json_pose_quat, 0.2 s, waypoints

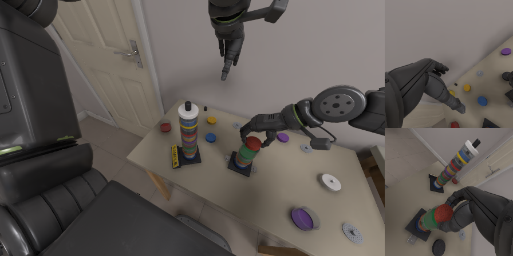R 418 -32 155, 0 0 -100, -1 100 0, 40, tips 13 10 104, 20 61 105, 5 62 105, -8 36 47, -18 35 42. L 483 101 332, 0 0 -100, -100 -1 0, 81, tips 13 10 103, 18 -89 104, 3 -90 105, -11 -90 102, -24 -88 86. Base. Camera 124 35 488, 59 29 -75, 44 -90 0
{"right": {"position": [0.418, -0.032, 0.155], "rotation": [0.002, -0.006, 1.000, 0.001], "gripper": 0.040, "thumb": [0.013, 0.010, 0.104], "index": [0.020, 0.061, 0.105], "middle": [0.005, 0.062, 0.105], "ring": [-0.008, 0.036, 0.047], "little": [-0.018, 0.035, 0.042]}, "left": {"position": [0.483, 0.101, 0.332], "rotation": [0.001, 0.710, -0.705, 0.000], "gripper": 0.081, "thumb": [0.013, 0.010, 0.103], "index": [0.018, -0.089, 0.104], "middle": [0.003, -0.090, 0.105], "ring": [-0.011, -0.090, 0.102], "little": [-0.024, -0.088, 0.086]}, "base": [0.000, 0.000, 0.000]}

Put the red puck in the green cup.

{"right": {"position": [0.418, -0.032, 0.148], "rotation": [-0.001, -0.001, 1.000, -0.005], "gripper": 0.025, "thumb": [0.013, 0.029, 0.102], "index": [0.019, 0.052, 0.103], "middle": [0.005, 0.052, 0.103], "ring": [-0.009, 0.035, 0.047]}, "left": {"position": [0.484, 0.101, 0.332]}}
